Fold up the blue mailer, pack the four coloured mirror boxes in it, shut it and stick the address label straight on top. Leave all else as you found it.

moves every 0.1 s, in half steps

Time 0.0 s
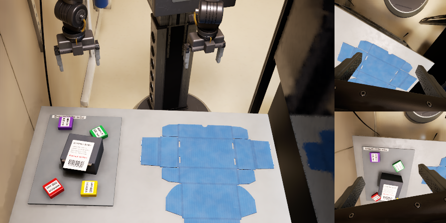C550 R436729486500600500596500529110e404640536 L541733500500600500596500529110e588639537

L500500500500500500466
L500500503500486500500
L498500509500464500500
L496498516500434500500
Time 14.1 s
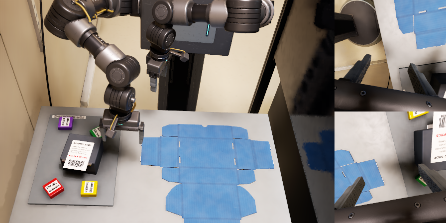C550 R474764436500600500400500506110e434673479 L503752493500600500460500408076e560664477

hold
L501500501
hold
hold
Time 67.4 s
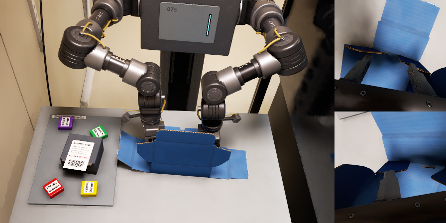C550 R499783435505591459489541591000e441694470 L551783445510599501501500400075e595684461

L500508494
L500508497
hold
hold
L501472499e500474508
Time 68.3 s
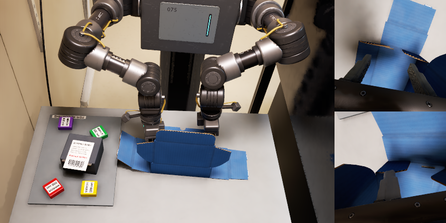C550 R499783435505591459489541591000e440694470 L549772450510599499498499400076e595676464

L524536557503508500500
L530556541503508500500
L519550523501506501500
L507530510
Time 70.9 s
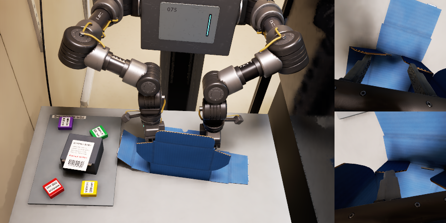C550 R499783435505591459489541591000e441694470 L553782444511599500494500400076e596683462

L499508477
L498508482
L500506489
L500508494
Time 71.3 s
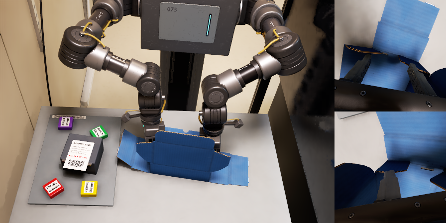C550 R499783435505591459489541590000e441694470 L552783440511599499494500400075e595685461

hold
hold
hold
L499472499
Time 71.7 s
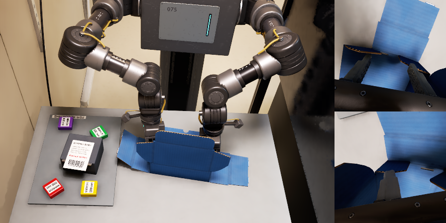C550 R499783435505591459489541590000e441694470 L552783440511599499494499400076e595685461

L497440503e502454515
L490430523500502500500e501444520
L483454547500506500500
L502498559501510499500
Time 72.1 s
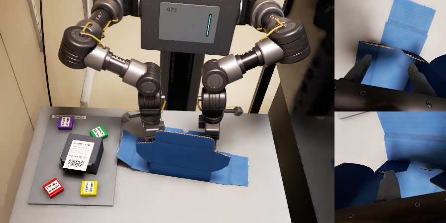C550 R499783435505591459489541590000e440694470 L550772446511599498491499400076e595676464

L528536556503510500500
L534554540
L521550522501504501500
L507530510
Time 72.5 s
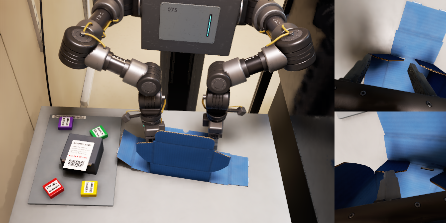C550 R499783435505591459489541591000e440694470 L556782453510599499487500401076e600681463

hold
hold
hold
hold
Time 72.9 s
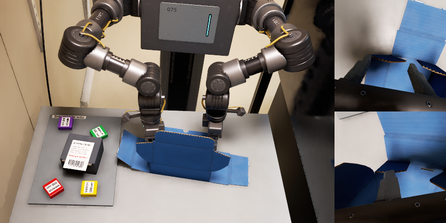C550 R499783435505591459489541591000e441694470 L556782453510599499486500401076e600682462

L498508493
L497514489500502500500
L497514486
L497506486
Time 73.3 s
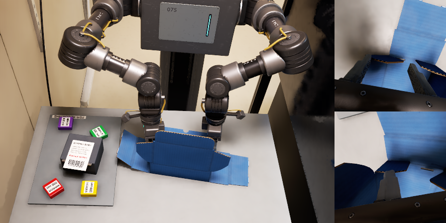C550 R499783435505591459489541591000e441694470 L555784452510599499486500401076e600683462

L496496480
L496492475
L495490470
L495492470
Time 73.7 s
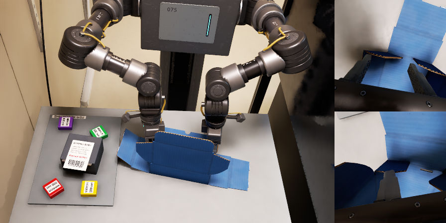C550 R499783435505591459489541591000e441694470 L554782447510599499486500401076e599683462

L496494469e487492502
L496498469
L493500469
L495504470
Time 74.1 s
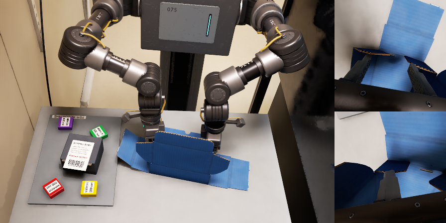C550 R499783435505591459489541591000e441694470 L553782441510599499485500401076e596682462

L495506470
L496508475
L496508478
L498508482
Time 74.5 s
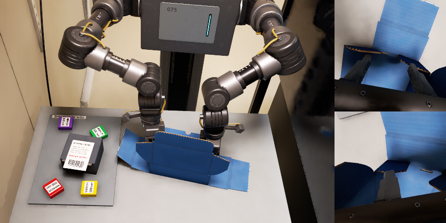C550 R499783435505591459489541591000e441694470 L553783436510599499485500401075e594684461

L500508489
L500508494
hold
hold
L501486499501500499460
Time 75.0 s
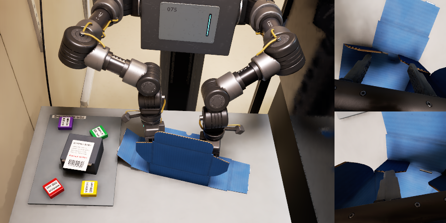C550 R499783435505591459489541590000e441694470 L552784435510599498485499401075e593685461

L501466501500500500460
L509454517500502503460
L520458535499506504461
L527476550497510506500
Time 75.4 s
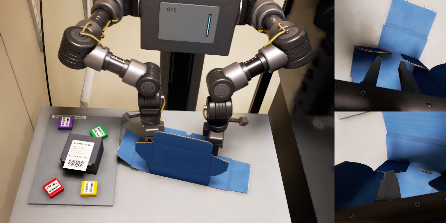C550 R499783435505591459489541591000e440694470 L555775440509600497483498402034e598679463

L528496553497510506500e553484511
L522514544499508504500e538496506
L514520529500506503500
L506516514
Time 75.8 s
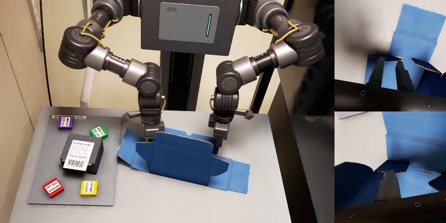C550 R499783435505591459489541591000e441694470 L559778448505600495478496403024e606678464

hold
hold
hold
L500508500
L499516501
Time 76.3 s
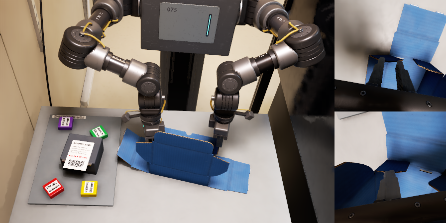C550 R499783435505591459489541591000e441694470 L559778448505600495478496403024e607679464

L499516499
L498510496
L495504485501500501500
L491502475502500504500
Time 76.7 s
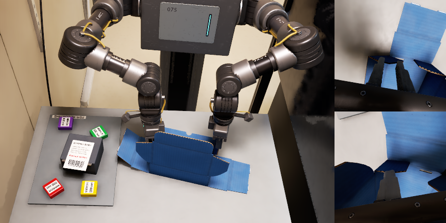C550 R499783435505591459489541591000e441694470 L559780447505600496478497403024e606680464

L489502468
L487506464500500506500
L487510464
L487512464502500504500
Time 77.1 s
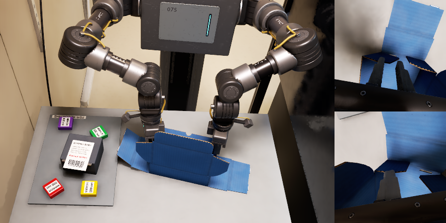C550 R499783435505591459489541590000e441694470 L556780441502600496478497403024e605682463

L487516464500500503500
L487518464
L489520468
L492522471
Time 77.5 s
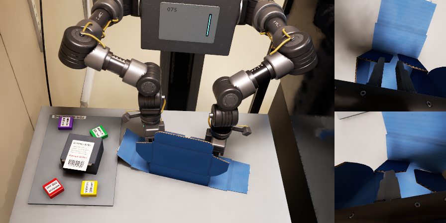C550 R499783435505591459489541590000e441694470 L554782434501600497478497403024e602684462

L495522476
L496520483
L497516492
L500514497
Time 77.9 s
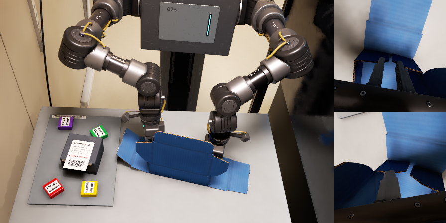C550 R499783435505591459489541591000e441694470 L553784431501600497478497403024e600687461

hold
hold
hold
R500484506
